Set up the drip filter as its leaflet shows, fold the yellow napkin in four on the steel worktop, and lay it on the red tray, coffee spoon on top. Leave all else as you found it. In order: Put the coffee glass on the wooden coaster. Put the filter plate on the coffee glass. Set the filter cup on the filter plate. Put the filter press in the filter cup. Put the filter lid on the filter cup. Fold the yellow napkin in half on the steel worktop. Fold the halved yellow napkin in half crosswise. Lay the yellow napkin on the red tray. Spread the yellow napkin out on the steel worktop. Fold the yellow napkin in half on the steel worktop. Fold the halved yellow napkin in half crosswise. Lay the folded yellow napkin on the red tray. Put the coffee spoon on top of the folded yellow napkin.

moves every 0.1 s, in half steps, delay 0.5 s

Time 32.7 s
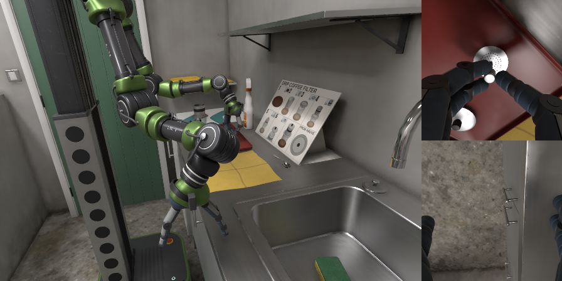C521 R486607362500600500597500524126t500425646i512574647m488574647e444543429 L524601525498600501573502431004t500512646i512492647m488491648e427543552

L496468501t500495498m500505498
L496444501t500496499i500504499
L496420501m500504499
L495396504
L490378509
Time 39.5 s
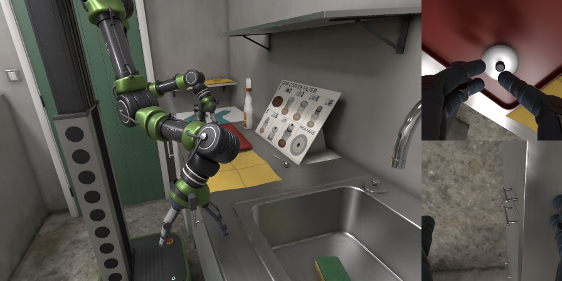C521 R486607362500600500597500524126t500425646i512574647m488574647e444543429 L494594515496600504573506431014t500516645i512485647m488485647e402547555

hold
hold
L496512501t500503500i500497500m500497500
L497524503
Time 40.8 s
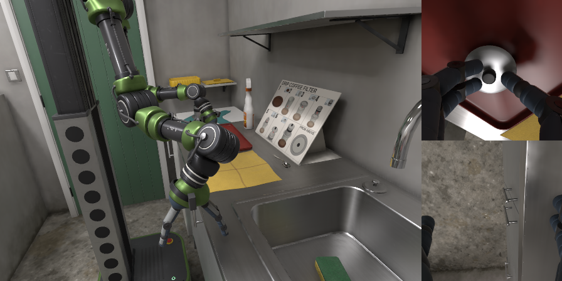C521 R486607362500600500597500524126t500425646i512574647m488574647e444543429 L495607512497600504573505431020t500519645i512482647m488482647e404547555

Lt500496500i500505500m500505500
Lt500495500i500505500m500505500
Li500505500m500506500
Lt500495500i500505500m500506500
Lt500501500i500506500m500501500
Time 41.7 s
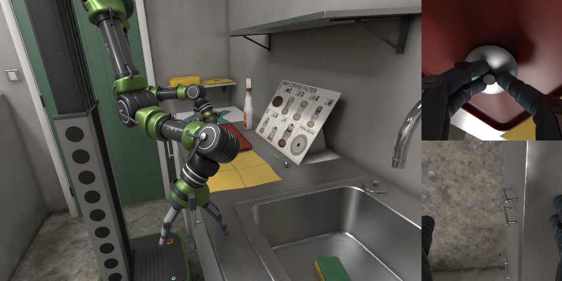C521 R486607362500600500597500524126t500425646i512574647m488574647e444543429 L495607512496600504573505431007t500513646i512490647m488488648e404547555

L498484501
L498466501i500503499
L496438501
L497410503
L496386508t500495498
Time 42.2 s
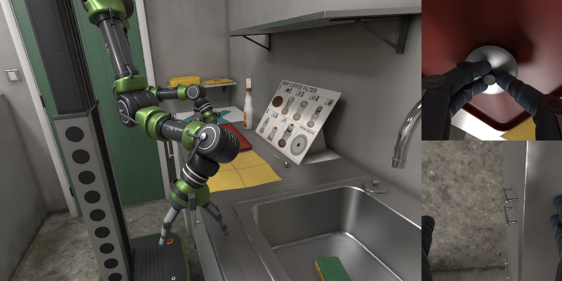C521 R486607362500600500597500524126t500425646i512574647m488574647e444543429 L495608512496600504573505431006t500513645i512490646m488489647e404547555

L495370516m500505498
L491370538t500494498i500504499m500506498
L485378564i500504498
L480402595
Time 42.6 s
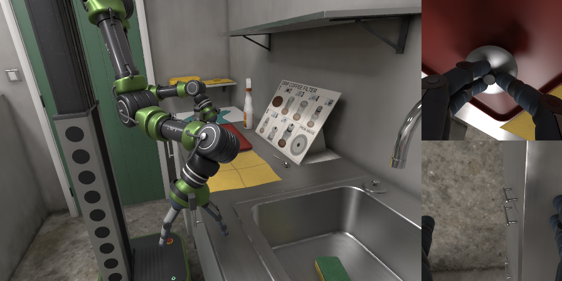C521 R486607362500600500597500524126t500425646i512574647m488574647e444543429 L495599512497600504573505431006t500512645i512490647m488489647e404547555

L474426617501500502500i500504498
L471450633
L468464638
L468474638
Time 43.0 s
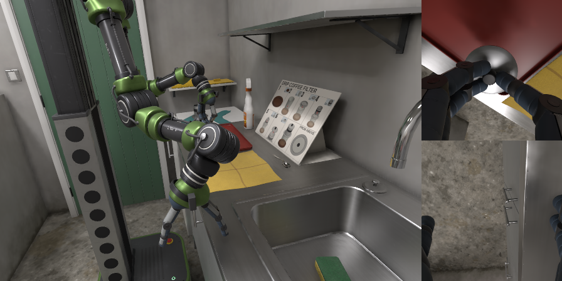C521 R486607362500600500597500524126t500425646i512574647m488574647e444543429 L494579517497600504573505431005t500512645i512490647m488489647e405547555

L470478631
L476484608
L480488582
L487492550
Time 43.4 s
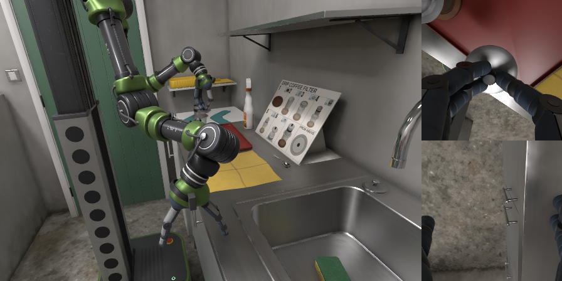C521 R486607362500600500597500524126t500425646i512574647m488574647e444543429 L490568537496600503573505432005t500512645i512491646m488489647e401548556

hold
hold
hold
hold
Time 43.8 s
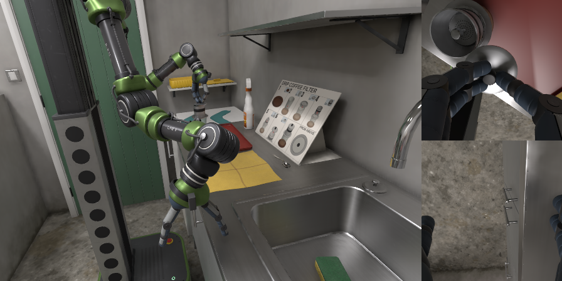C521 R486607362500600500597500524126t500425646i512574647m488574647e444543429 L486565554496600503573505432005t500512645i512491646m488489647e399548557

L495500516
L493502532
L489506543
L488510548
L489516539
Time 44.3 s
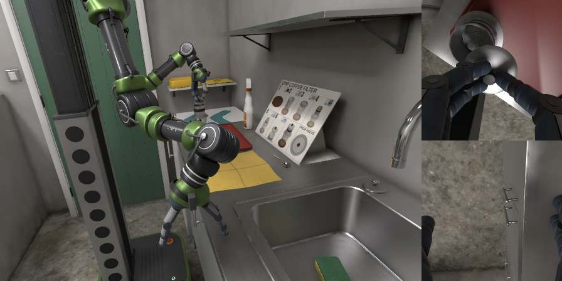C521 R486607362500600500597500524126t500425646i512574647m488574647e444543429 L485565558496600504573505431005t500512645i512491646m488489647e399548557

L491520526
L495524512
L495524506
hold
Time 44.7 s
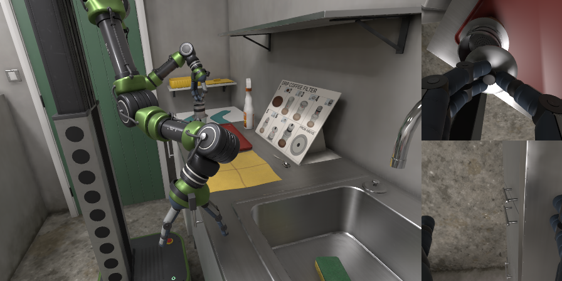C521 R486607362500600500597500524126t500425646i512574647m488574647e444543429 L484566564496600504573505431005t500512645i512491646m488489647e398548557

hold
hold
L498500501
hold
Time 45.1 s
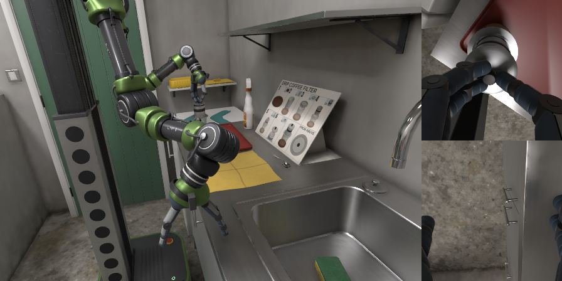C521 R486607362500600500597500524126t500425646i512574647m488574647e444543429 L484569567496600504573505432005t500512645i512491646m488489647e397548556

hold
R514494512492500494500t500508500i500492500m500492500 Lt500497499i500501500m500503499
R532488528484500488500t500512500i500488500m500488500 Lt500501500i500501500m500501500
R558480551474504477500t500511500i500489500m500489500 Lt500502500i500498500m500498500
R579472569466512467500t500510499i500490499m500490499 L497496503t500503500i500497500m500497500
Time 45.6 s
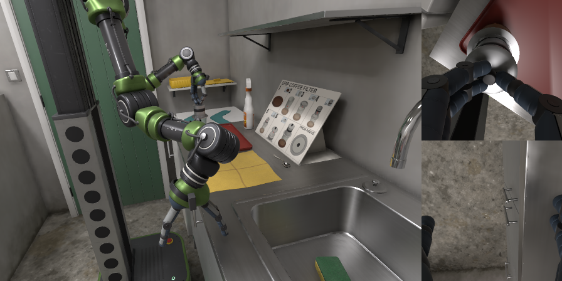C521 R486607362500600500597500524126t500425646i512574647m488574647e444543429 L483570567496600504573506432005t500512645i512491646m488489647e396548556

R590468587465524455500t500511500i500489500m500489500 L497488503t500503500i500496500m500496500
R592466597467532448500t500511500i500489500m500489500 L499474503t500507500i500491500m500491500
R581464604474540443500t500512500i500488500m500488500 L501456497500504500500t500515500i500484500m500485499
R570464610482546443500t500511500i500489500m500489500 L508444491497510499500t500522500i500477500m500478499
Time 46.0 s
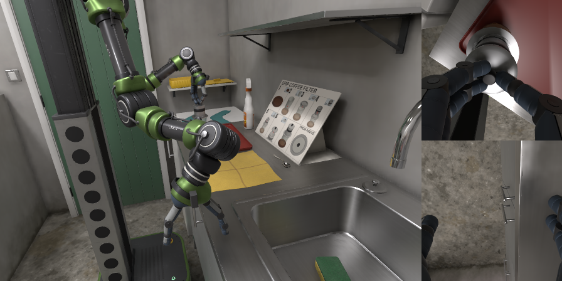C521 R488606363502600496597499524118t500432646i512566647m488566647e443544431 L484570567496600504573506432006t500513645i512490647m488489647e396548556

R557468614490552442500t500511500i500489500m500489500 L525448473497516499500t500519500i500479500m500481500
R544470618498556446500t500504500i500497500m500497500 L543466457497520499500m500487500
R528476621507560450500t500516498i500488499m500488499 L555492443497522499500
R513480628515560453500t500503500i500498500m500498500 L562518436497520499500
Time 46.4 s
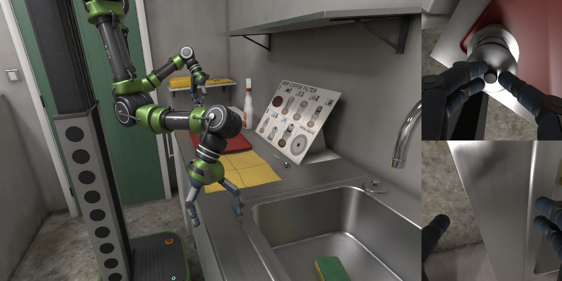C521 R504601377525593473597478513088t500447646i512552647m488552647e434547443 L484568567496600504573506432018t500519646i512484646m488482647e398548556

R498488633523562459500t500516497i500487498m500487498 L562536436497518499500i500499500
R485494639529562466500t500495500i500502500m500502500 L560544437497516499500
R473500641533560473500 L558548438497516499500
R465506641538556480500 L560550437497516499500
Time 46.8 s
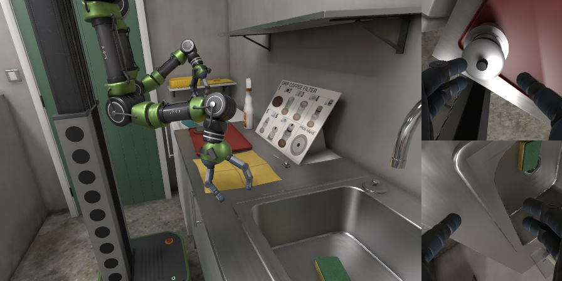C521 R515595396542580457585449488068t500457646i512542647m488542647e425548449 L488561563497600503566504425059t500539646i512462647m488462647e406547558

R456512640539552490500 L560550437497514497500
R453514637541546497500 L560550437497514497500
R449516636541542504500 L560550439499514496500
R444518633540536508500 L560552439499514498500
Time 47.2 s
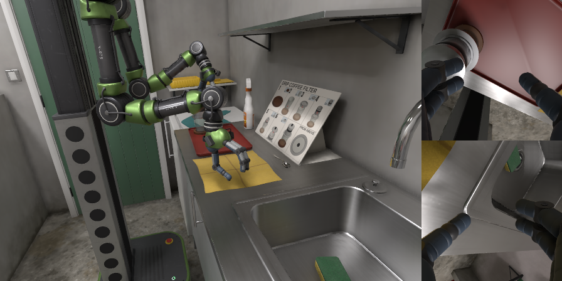C521 R515593414544575451565436459048t500468644i512533646m488533646e418547451 L498565553497600503559504419062t500540646i512461647m488461647e411547558

R439518633538532513500 L560552439499514498500
R439516631536526516500 L560550437497514499500
R437516631535522518500 L558550440497514497500
R437514631536516520500 L558552440497516497500
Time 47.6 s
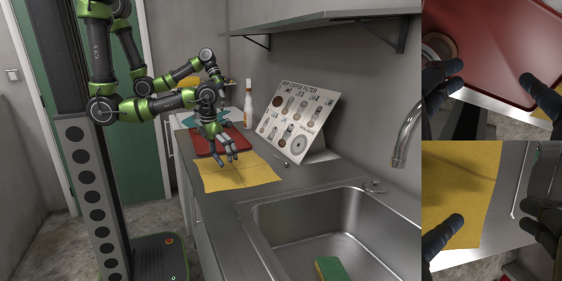C521 R509595437536582454543442430062t500460645i512539646m488539646e411547449 L508574543498600502552503415062t500540646i512461647m488461647e418546557

R434514630534512523500 L555556443497516497500
R436512629534506523500 L552558446497518499500
R439512626532502521500 L544560454497514499500
R444510621531498518500 L535558464499512498500
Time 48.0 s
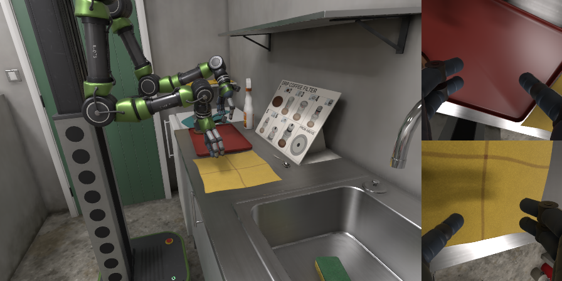C521 R500598459523591467530461413062t500460645i512539646m488539646e408546446 L518583533498600502545502411062t500540646i512461647m488461647e427543554

R455508602526496515500 L521550479499508498500
R466506578520494510500 L509538489499506498500
R480504548 L501524496
R489502525
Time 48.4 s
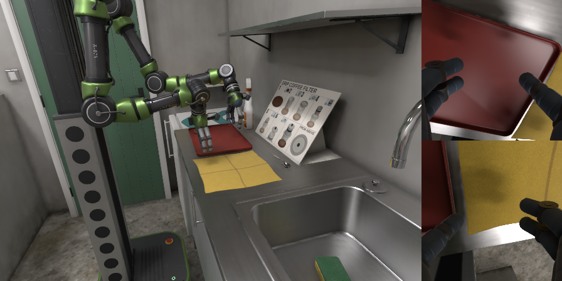C521 R489600481510598483526481405062t500460645i512539646m488539646e408546443 L528592523499600501537501407062t500540646i512461647m488461647e436540551

hold
hold
hold
hold
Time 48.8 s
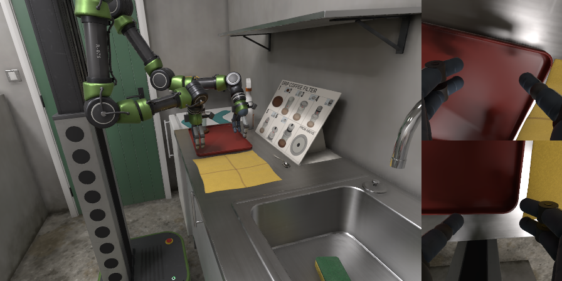C521 R482602499501600497529497404062t500460645i512539646m488539646e410546441 L533601519499600500531501405062t500540646i512461647m488461647e443537549

B500497499
B501487496
B502474493
B503461490
B503452487
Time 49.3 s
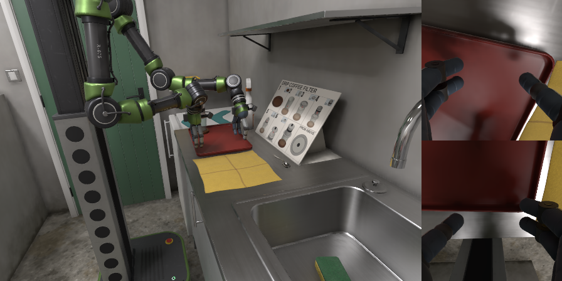C521 R480602502500600500530500405062t500460645i512539646m488539646e411546441 L533602518500600500531500405062t500540646i512461647m488461647e443536549

B504446485
B504445485
B504448485
B503454487
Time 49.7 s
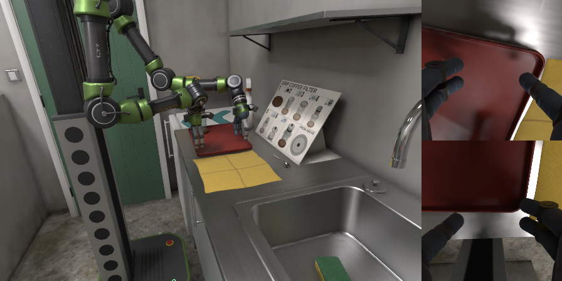C521 R482602495500600499528499404062t500460645i512539646m488539646e413546431 L535602511500600499529499404062t500540646i512461647m488461647e447536539

B502464490
B501476493
B501489496
hold
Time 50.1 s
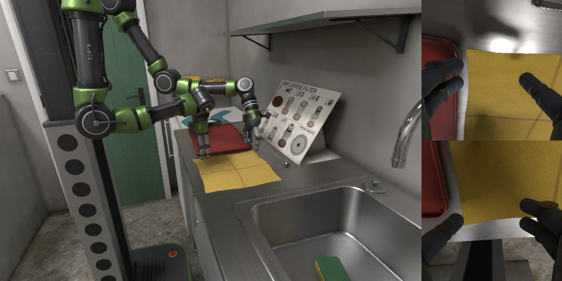C521 R489602469500600500525500403062t500460645i512539646m488539646e416546413 L542602483500600500525500403062t500540646i512461647m488461647e454536520

hold
hold
hold
hold
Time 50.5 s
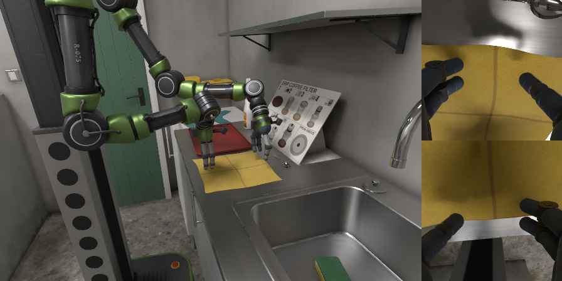C521 R493602450500600500521500402062t500460645i512539646m488539646e418546396 L546602462500600500522500402062t500540646i512461647m488461647e459537501

hold
hold
hold
hold
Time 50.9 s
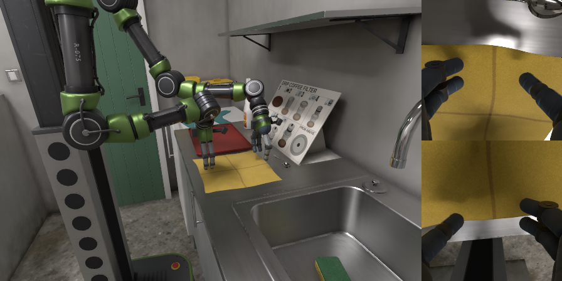C521 R493602451500600500521500402062t500460645i512539646m488539646e418546396 L546602464500600500522500402062t500540646i512461647m488461647e459537502

R496526506t500503500i500498500m500498500 L495524504499502498500t500497500i500502500m500503500
R492550506500502500500t500505500i500495500m500495500 L494548500t500495500i500505500m500505500
R493558503 L494556500
R494548502t500505500i500495500m500495500 L496546500500502500500t500495500i500505500m500505500
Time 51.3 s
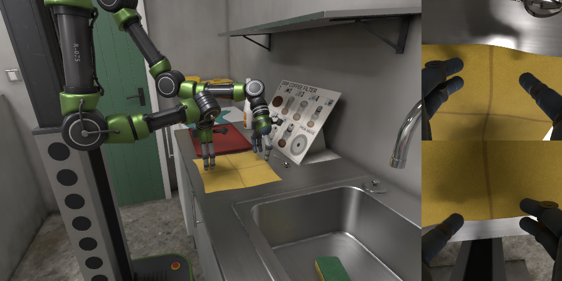C521 R493602450500600500521500402062t500460645i512539646m488539646e418546396 L546602462500600500522500402062t500540646i512461647m488461647e459536501

R496528502t500505500i500495500m500495500 L497528499t500495500i500505500m500505500
Ri500495500m500495500 Lt500495500i500505500m500505500
Rt500504500i500495500m500495500 Lt500495500i500505500m500505500
R498504501t500504500i500495500m500495500 Lt500495500i500505500m500505500
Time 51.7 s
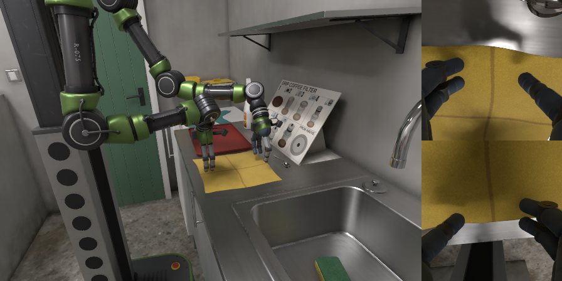C521 R492605451500600500521500402058t500462645i512537646m488537646e418546396 L546606463500600500521500402058t500538646i512463647m488463647e459536501

Rt500504500i500495500 Lt500495500i500505500m500505500
Rt500504500i500495500m500496500 Lt500495500i500505500m500505500
Rt500504500i500495500m500496500 Lt500495500i500505500m500505500
Rt500504500i500496500m500496500 Lt500495500i500505500m500505500
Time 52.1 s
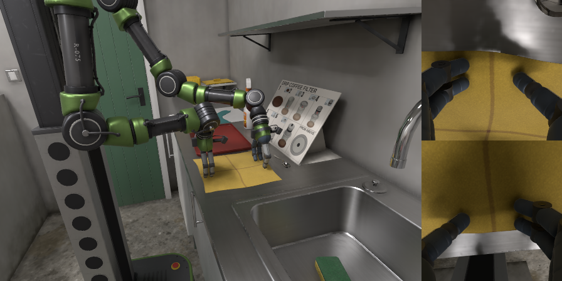C521 R492611451500600500520500402048t500467645i512532646m488532646e418546396 L546611462500600500521500402047t500532646i512468646m488468647e461536501

Rt500504500i500496500m500496500 Lt500495500i500505500m500505500
Rt500504500i500496500m500496500 Lt500495500i500504500m500505500
Rt500504501i500496501m500496501 Lt500495500i500504500m500504500
Rt500504501i500496501m500496501 Lt500495500i500504500m500504500
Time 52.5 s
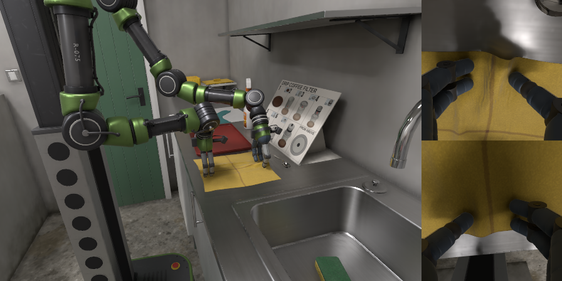C521 R492611451500600500520500402038t500472645i512526646m488527646e419546396 L546611462500600500521500402035t500526646i512474646m488473646e461536501

Rt500504500i500496500m500496500 Lt500496500i500504500m500504500
Rt500505500i500495500m500495500 Lt500496500i500504500m500504500
Rt500505500i500495500m500495500 Lt500496500i500504500m500504500
Rt500504500i500495500 Lt500496501i500504501m500504501
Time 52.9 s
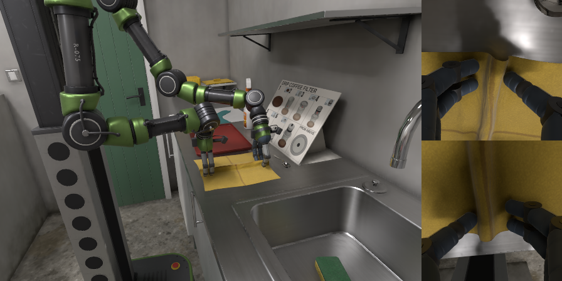C521 R492611451500600500520500402030t500476645i512522646m488523646e419546396 L546611462500600500521500402025t500521645i512479646m488478646e461536501

Rt500504500i500495500m500496500 Lt500496501m500504501
Rt500504500i500495500m500496500 Lt500496500i500504500m500504500
Rt500504500i500496500m500496500 Lt500495500i500505500m500505500
Rt500504500i500496500m500496500 Lt500495500i500505500m500505500
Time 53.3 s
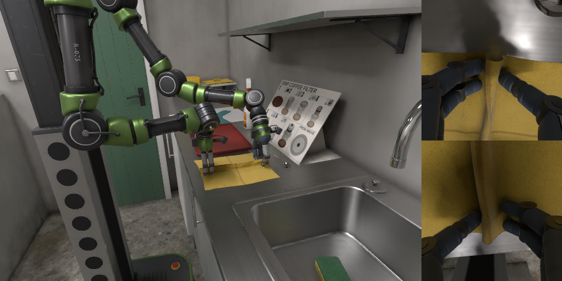C521 R492611451500600500520500402021t500480645i512518646m488519646e419546396 L546611462500600500521500402016t500516645i512483646m488483646e461536501

Rt500504500i500496500m500496500 Lt500496500i500504500m500505500
Ri500496501m500496501 Lt500496500i500504500m500505500
Rt500503501i500496501m500497501 Lt500495500i500505500m500505500
Rt500503501i500496501m500496501 Lt500499500i500505500m500505500
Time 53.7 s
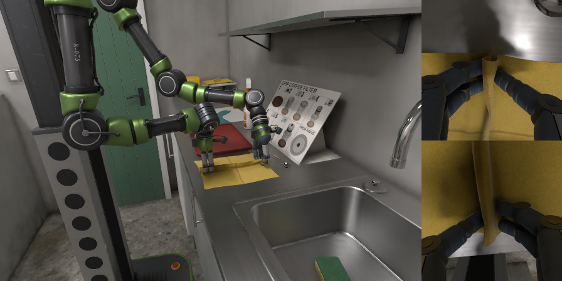C521 R492611451500600500520500402010t500486645i512512646m488513646e419546396 L546611462500600500521500402006t500511645i512487647m488488647e461536501

Rt500504500i500495500m500496500 Li500506500m500501500
Rt500505500i500495500m500495500 Lt500500499i500507499m500501499
Rt500501499i500498499 Lt500494498i500504498m500505498
Rt500507497i500494497m500495498 Lt500489495i500506496m500509496
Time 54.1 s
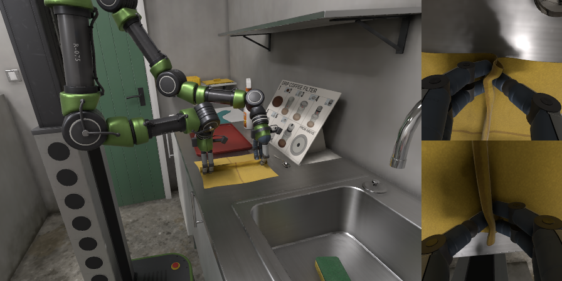C521 R492611451500600500520500402000t500490645i512507646m488509646e419546396 L546611462500600500521500402000t500506646i512492647m488492647e461536501

Rt500512494i500489495m500491495 L496506502t500485493i500509495m500512495
Rt500516493i500487495m500489495 Lt500485493i500511495m500512495
Rt500515493
hold
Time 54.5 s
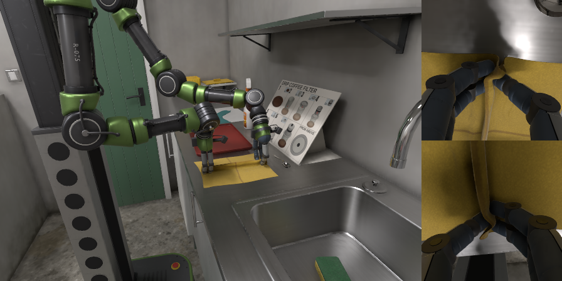C521 R492611451500600500520500402000t500492646i512505648m488504647e419546396 L546611462500600500521500402000t500507646i512495647m488493647e461536501

Ri500488494
R496494502t500514494i500489495m500491496 L495494504t500487494i500510496m500511496
R495474504t500513494 L496474506i500509496m500510496
R494450511504500500500m500492496 L495450513504500500500t500488495
R491430525512500504500t500512495i500490496 L493428525512500502500t500489495i500508496m500509496
R486416540521500504500t500511495 L488414540521500504500
R484402556531500507500 L484402556531500507500
R482394566535498507500m500493497 L483394568536500509500
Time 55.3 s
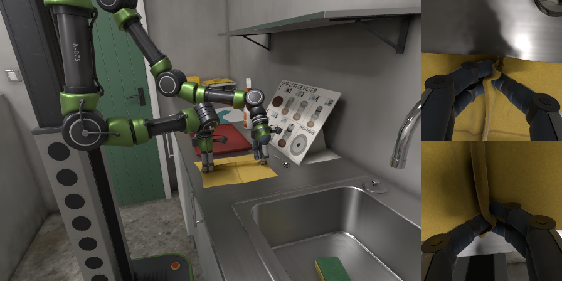C521 R492611451500600500520500402000t500493646i512504647m488504647e418546396 L546611462500600500521500402000t500506646i512495647m488493647e460536501

R482390572538498508500 L482390572538500508500
R485400567536500509500i500491496 L485398569538498508500i500508497
R487416557534500508500 L485414558535498507500
R490454532526500506500 L490450534529498507500
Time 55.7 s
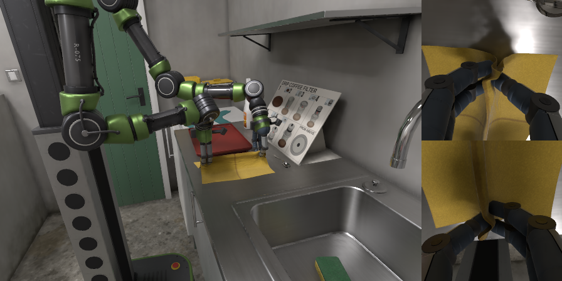C521 R491601455499600506520506402000t500493646i512504647m488504647e418546396 L545601466499600505520505402000t500506646i512494647m488493647e458537502

R496502502517500504500 L496500502
R503542471 L504540472
R509564449 L510564450i500507497
R512570436 L512568436500502500500
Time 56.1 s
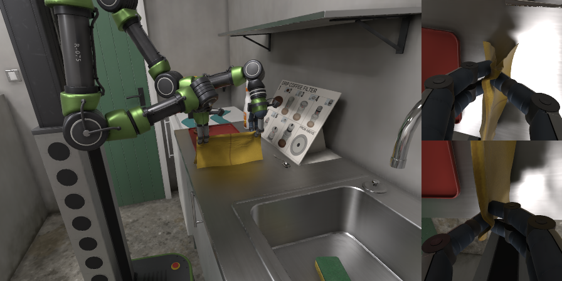C521 R489582467494596528520528406000t500493646i512504647m488504647e419546396 L543583479495596527520527406000t500506646i512494647m488493647e459537501

R513568427 L513566427m500508497
R513560423495500498500 L514558420495500498500t500490496
R514554418490500498500 L514552418490500496500
R515548416485500495500 L515546416485500495500
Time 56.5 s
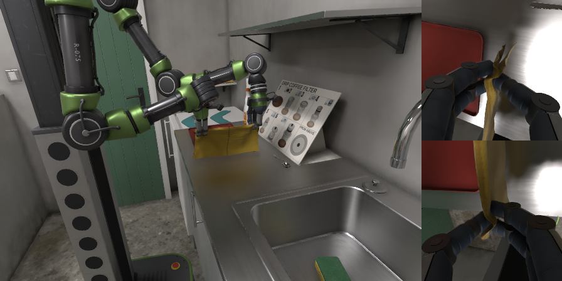C521 R488581469492593536519537409000t500493646i512504647m488504647e418546396 L542581480492593536520537409000t500506646i512494647m488493647e461535500

R516544413483500496500 L516544413483500496500t500490495
R516542413479500496500 L516542413481500495500
R518540412474500496500 L516540413476500495500
R516540413472500494500 L516540413471500493500
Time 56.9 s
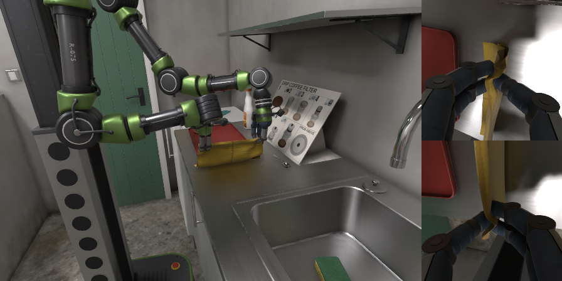C521 R491593456493593536519537409000t500493646i512504647m488504647e415546399 L545593467492593536519536409000t500506646i512494647m488493647e466531493

R516538413469500493500 L517538415468500492500
R514532420469500493500 L514532420471500493500
R511524433474500496500 L513524432475500493500
R508516451481500497500 L508514451481500495500
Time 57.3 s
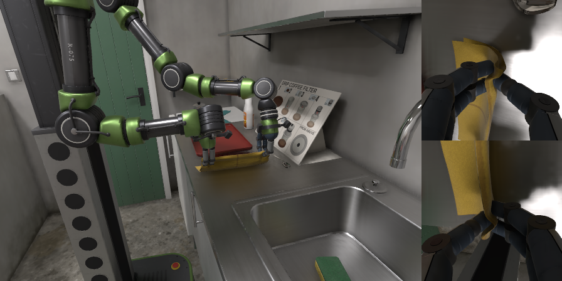C521 R494601441495596527520528406000t500493646i512504647m488504647e415546402 L548601452494596527520528406000t500506646i512494647m488493647e470527488

R503508471
hold
hold
hold
